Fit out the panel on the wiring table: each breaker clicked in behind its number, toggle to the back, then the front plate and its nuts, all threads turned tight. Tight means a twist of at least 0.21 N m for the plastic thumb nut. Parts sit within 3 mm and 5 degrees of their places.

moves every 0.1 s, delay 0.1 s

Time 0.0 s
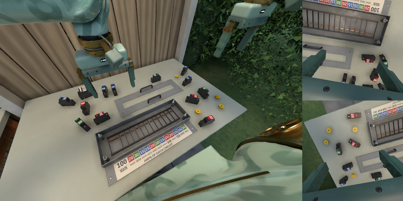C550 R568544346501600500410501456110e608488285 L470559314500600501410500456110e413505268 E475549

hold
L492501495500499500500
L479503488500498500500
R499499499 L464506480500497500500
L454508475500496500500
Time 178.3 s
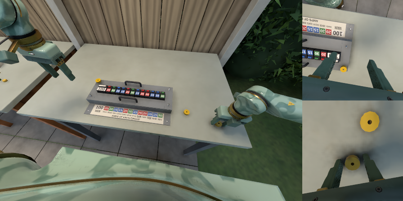C556 R583624298500600500598500480044e633547251 L411574329500600500402500521066e368531272 E509556

R500500500500500500473
hold
hold
hold
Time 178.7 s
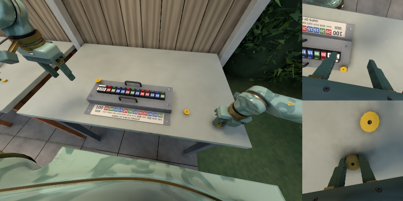C556 R583624298500600500598500480027e633547251 L411574329500600500402500521066e368531272 E509556

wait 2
R500484499
R499467499
R499454499e503480495
R497448500500498500500
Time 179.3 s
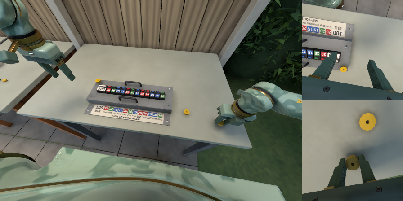C556 R583617298500600501598500480027e634544249 L411574329500600500402500521066e367531272 E509556

R485453505500491500500
R470465510499483500500
R455481515499476499500
R446493518500471500500
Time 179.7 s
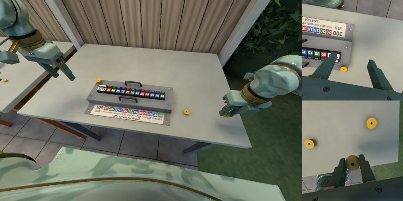C556 R576598300500600501600500494027e632536255 L411574329500600500402500521066e367531272 E509556

R443499518500468500500
R443500518500466500500e461493551
R443500519500466501500e455491547
R443500519501467501500e453493541
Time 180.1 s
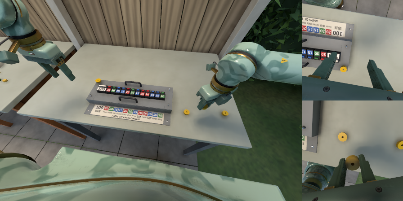C556 R552596308501600500592499540027e617533278 L411574329500600500402500521066e368531272 E509556

R443500519501471501500e451496536
R447502518501475501500e452500530
R459510514501483501500
R474518509501491501500
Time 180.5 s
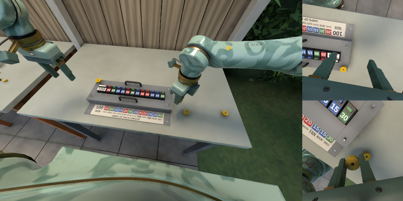C556 R527597316501600500565500576027e595531294 L411574329500600500402500521066e368531272 E509556

R489518504500496501500
R498513501
R500507500501500500500
hold
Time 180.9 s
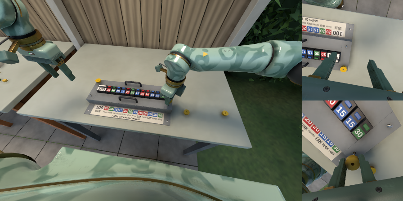C556 R520604318500600500558500581027e588535298 L411574329500600500402500521066e368531272 E509556

hold
hold
R503503500
R504506501
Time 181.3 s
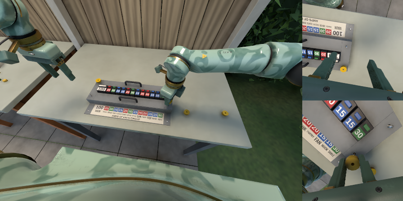C556 R520604318500600501558499581027e588536298 L411574329500600500402500521066e368531272 E509556

R502507500
R501506500
R500503500
hold
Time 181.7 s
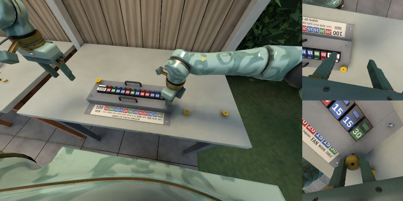C556 R521607318500600501558499581027e589537298 L411574329500600500402500521066e368531272 E509556

hold
R500500499
R499502499
R499503499
R500504500
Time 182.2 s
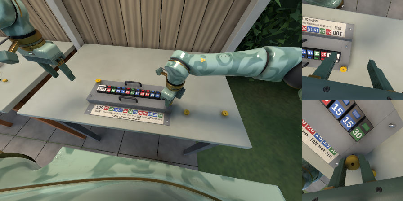C556 R521608318500600501558499581027e589538298 L411574329500600500402500521066e368531272 E509556

R500505500
R500505499
R500505499
R500506500
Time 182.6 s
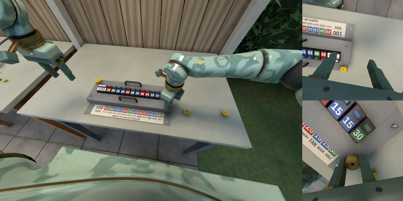C556 R521610318500600500558500581027e588539298 L411574329500600500402500521066e368531272 E509556

R500506500
R500505499
R500504499500509500500
R500503499500530500500
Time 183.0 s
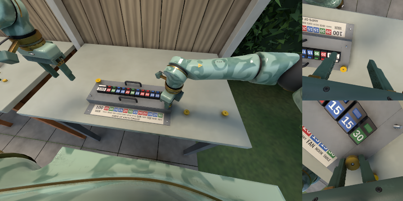C556 R521612318500600501558500581027e588540298 L411574329500600500402500521066e368531272 E509556

R500500500500499500500
hold
hold
hold
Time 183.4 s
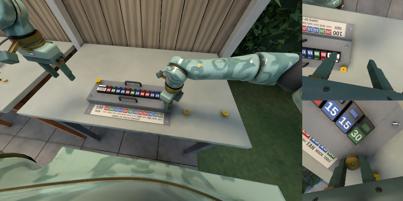C556 R521612319500600500562499579027e588541298 L411574329500600500402500521066e368531272 E509556

hold
hold
R500500500500523500500
R500500500500547500500
R500500499500555500500
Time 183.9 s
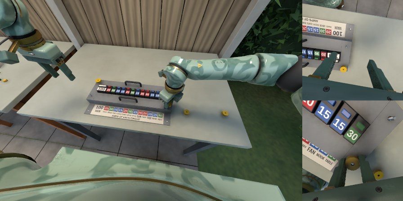C556 R521612319500600500579500562027e588541298 L411574329500600500402500521066e368531272 E509556

R500500499500555500500
R499500499500555500500
R499500499500555500500
R499500499501554501500
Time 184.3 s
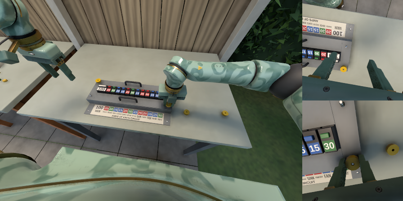C556 R521612319501600500599499483027e589547297 L411574329500600500402500521066e367531272 E509556

R499500499501551501500e500519496
R499500499500532501500
R499500499500511501500
hold
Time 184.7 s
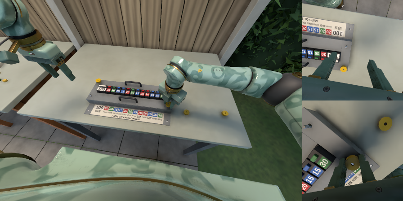C556 R521612319501600500572499431027e589554296 L411574329500600500402500521066e367531272 E509556

hold
R500500500500500500500
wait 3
R500500500500500500524
hold
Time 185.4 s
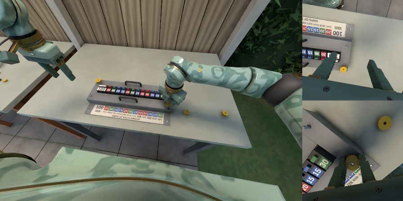C556 R521612319501600500571499430027e589554296 L411574329500600500402500521066e368531272 E509556

hold
R500499499
R500493499
R499478499
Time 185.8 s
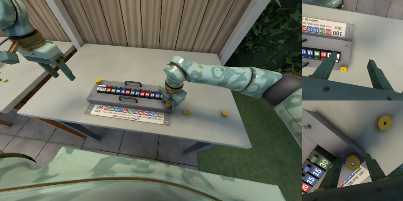C556 R521612319501600500571499430051e589554296 L411574329500600500402500521066e368531272 E509556

R505467498500498500500
R520464497500495500500
R538470496500492501500
R553484495500489501500
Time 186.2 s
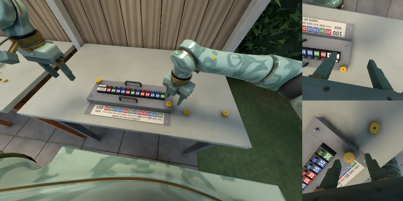C556 R527599318500600500575500434051e593546295 L411574329500600500402500521066e368531272 E509556

R561496494500486500500
R563500494500485500500
R563500494500485500500
R563501493500485499500
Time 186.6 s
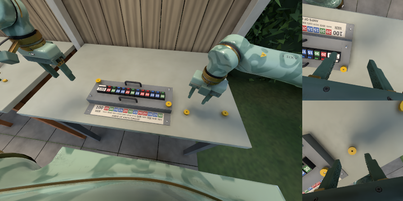C556 R553596316499600501587501451051e614541281 L411574329500600500402500521066e368531272 E509556

R562500494500485499500
R563500494500486500500
R561504494500487500500
R556513495500489499500
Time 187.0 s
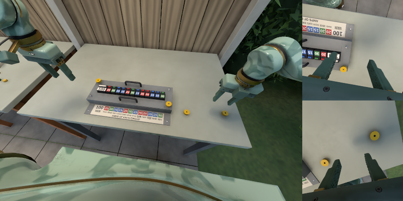C556 R581597314499600501596501471051e629538262 L411574329500600500402500521066e368531272 E509556

R543522496500492499500
R522531498
R506532499
R500524500
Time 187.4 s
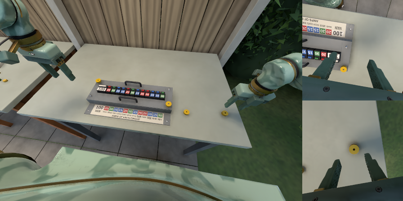C556 R596608312499600500598501481051e633541251 L411574329500600500402500521066e367531272 E509556

R499513500
R499505499
hold
hold
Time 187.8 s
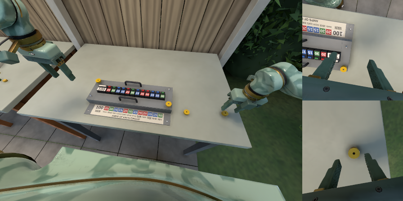C556 R596613312500600500598500481051e633544252 L411574329500600500402500521066e368531272 E509556

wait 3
R499499501
hold
R500500500
hold
hold
R502512499500500500496
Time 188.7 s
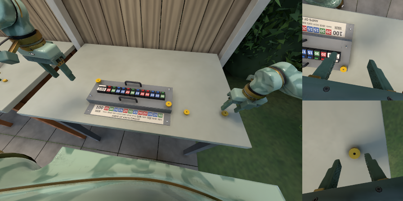C556 R595613313500600500598500481051e633544252 L411574329500600500402500521066e368531272 E509556

R504524499499500500493
R503526499
R501522499
R500513499
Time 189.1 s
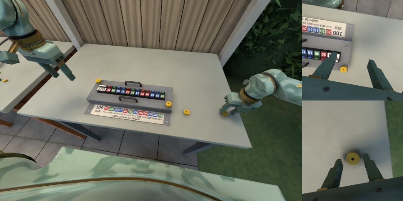C556 R596621312500600499598500481044e632547253 L411574329500600500402500521066e367531272 E509556

hold
hold
R500499500500500500472
hold
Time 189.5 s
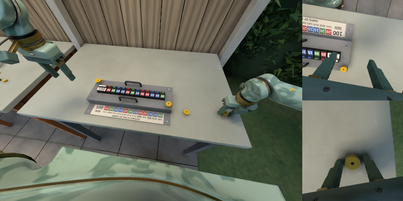C556 R596625312500600499598500481044e632548253 L411574329500600500402500521066e368531272 E509556

hold
hold
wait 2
R500484500
R500467500
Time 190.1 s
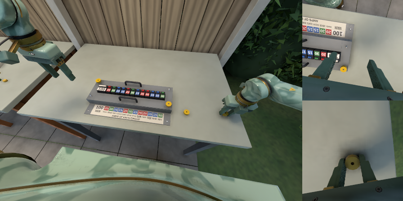C556 R596625312500600499598500481028e632548253 L411574329500600500402500521066e368531272 E509556

R500454499
R498448500
R485452506500498500500e497481510
R471464512500495500500e491484524
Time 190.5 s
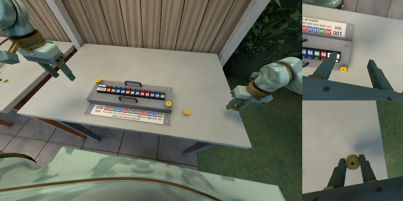C556 R596606313500600500598500481028e633541251 L411574329500600500402500521066e368531272 E509556

R457481519499493500500
R448494524500492500500
R445499525500491500500
R445499524501491500500
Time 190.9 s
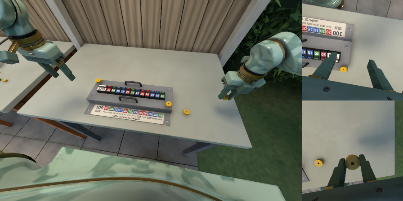C556 R579596320500600499600500490028e626537266 L411574329500600500402500521066e368531272 E509556

R445499524501491500500
R445500525501490500500
R445500525501490501500
R445500524501491501500
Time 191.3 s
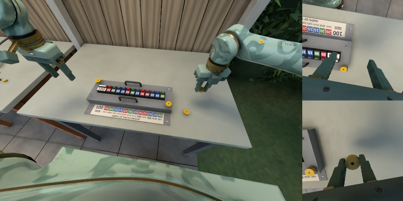C556 R555596331501600499600499504028e610537285 L411574329500600500402500521066e368531272 E509556

R446499524501492500500
R448501523501493500500
R460509518501495501500
R476518512
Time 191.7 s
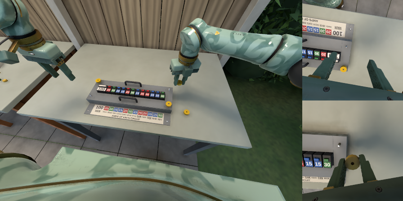C556 R531596341501600499599500517028e588537298 L411574329500600500402500521066e368531272 E509556

R490518506
R498514501
R500507499
hold
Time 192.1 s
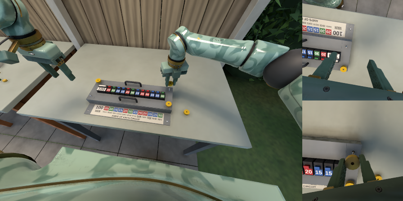C556 R524603344500600500598500519028e581541300 L411574329500600500402500521066e368531272 E509556

R501500500
hold
hold
hold
R501503500
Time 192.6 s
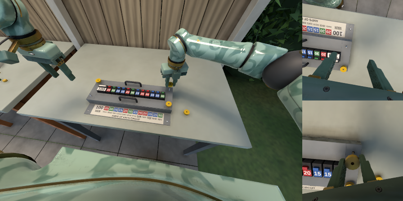C556 R524604344499600500598501519028e582542300 L411574329500600500402500521066e368531272 E509556

R502507500
R501508500
R500506500
R500503499
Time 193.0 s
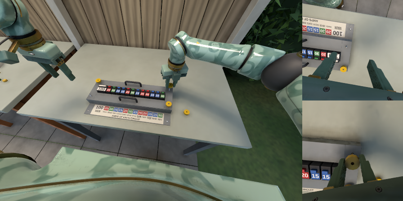C556 R525607344499600500598501519028e582543300 L411574329500600500402500521066e368531272 E509556

R500501499
hold
hold
hold
R500501499
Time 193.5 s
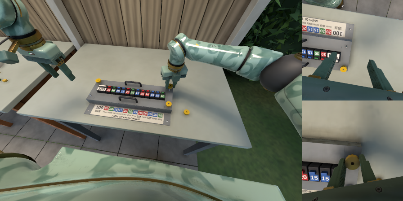C556 R525608344500600500598500519028e582544300 L411574329500600500402500521066e368531272 E509556

R500502499
R500504499
R500505500
R500505500
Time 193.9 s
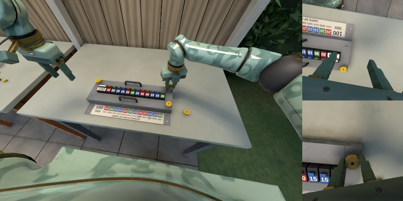C556 R524609344500600500598501519028e582544300 L411574329500600500402500521066e368531272 E509556

R500505499
R500505499
R500505499
R500505500
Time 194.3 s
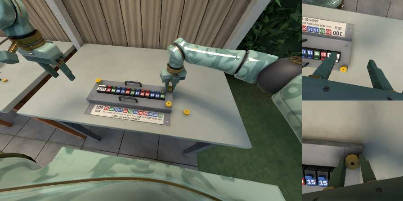C556 R524612344499600500598501519028e581546300 L411574329500600500402500521066e368531272 E509556

R500505500500501500500
R500503499500518500500
R500504499500541500500
R500504499500552500500
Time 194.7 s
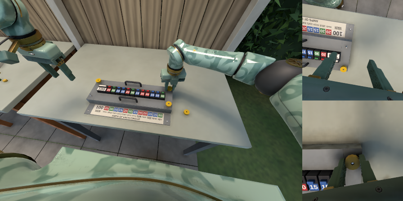C556 R524613344500600500600500499028e581547300 L411574329500600500402500521066e368531272 E509556

R500500500500482500500
hold
hold
hold
